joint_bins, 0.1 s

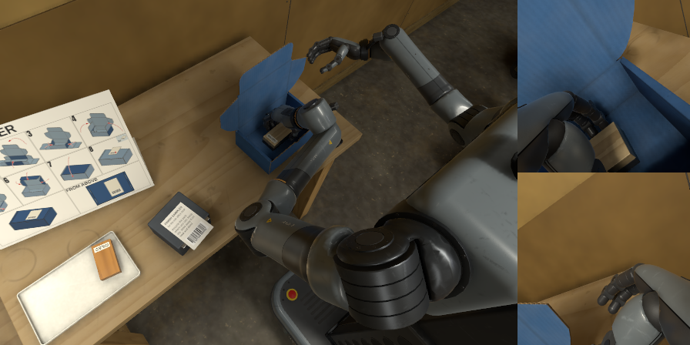R joints 10 29 7 84 88 -57 10, 620 -276 941, 10 91 -41, 99 -11 -1, 52, tips 17 12 124, 27 81 125, 6 81 125, -16 82 121. L joints 39 14 -72 84 3 -78 86, 533 -75 835, 0 0 -100, -100 -9 0, 57, tips 17 -12 123, 27 -85 125, 6 -86 124, -16 -85 121. Torso joints 732. Base. Camera 130 406 1694, 34 -33 -88, -62 -78 5

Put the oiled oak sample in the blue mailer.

128 128 128 128 128 128 128 138 128 128 128 128 128 128 128 128 128 128 128 128 128 128 128 128 128 128 128 173 128 128 128 128 128 128 128 128 128 128 128 128 128 128 128 128
